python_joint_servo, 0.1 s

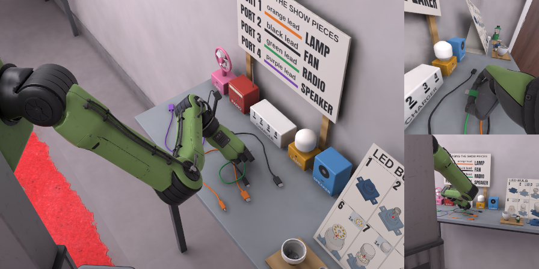R joints -12 44 99 -105 155, 303 -549 19, 27 -41 -87, -80 -60 4, 5, tips 18 33 106, 18 59 108, 6 46 62, -10 43 55. Torso joints 792. Base. Camera -615 -600 1127, 66 13 -74, 10 -99 -8
arm.servo_j([-0.216, 0.767, 1.720, -1.837, 2.697])
arm.gripper.move(0.005)
arm.move_thumb(0.018, 0.033, 0.106)
arm.move_index(0.018, 0.059, 0.108)
arm.move_middle(0.006, 0.046, 0.062)
arm.move_ring(-0.010, 0.043, 0.055)
torso.move(0.792)
base.move(0.000, 0.000, 0.000)

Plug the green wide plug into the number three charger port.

arm.servo_j([-0.226, 0.754, 1.672, -1.777, 2.706])
arm.gripper.move(0.000)
arm.move_thumb(0.019, 0.040, 0.103)
arm.move_index(0.020, 0.050, 0.103)
arm.move_ring(-0.011, 0.043, 0.056)
